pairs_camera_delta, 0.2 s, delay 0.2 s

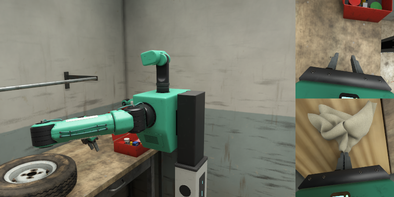R -190 246 2158, 2 98 18, -71 14 -69, 2. L -332 312 1444, 27 83 49, 80 9 -59, 41. Base. Camera 656, -2 -98 -17

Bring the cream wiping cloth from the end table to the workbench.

R: position x=+13 y=-45 z=-21 rotation rx=+0.2 ry=+3.4 rz=+0.6 grip=-2 | L: position x=+0 y=+0 z=+0 | base forward=+0 left=+0 turn_left=+0.0
